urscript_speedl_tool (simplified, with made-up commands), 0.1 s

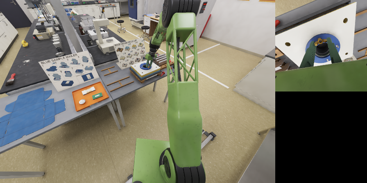R 118 580 872, -17 98 -11, -86 -20 -46, 35. Base. Head 5 49. Camera 704, 0 75 66, 100 0 0

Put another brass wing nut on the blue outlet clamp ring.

speedl(in_tool([0.004, -0.008, 0.015, 0.00, 0.00, 0.00]), a=5)
rq_move(182)
set_base([0.000, 0.000, 0.00])
set_head([0.00, 0.00])
